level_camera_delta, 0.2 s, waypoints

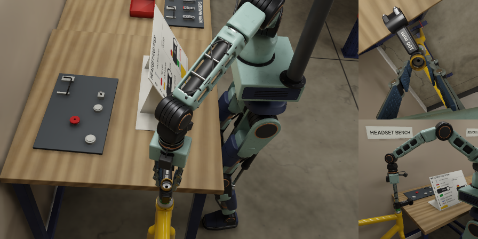R 45 973 622, 0 100 -1, 96 0 -27, 34. Base. Camera 1167, 6 75 66, 100 -8 0

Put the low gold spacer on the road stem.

R500505500500500500467 B500500500
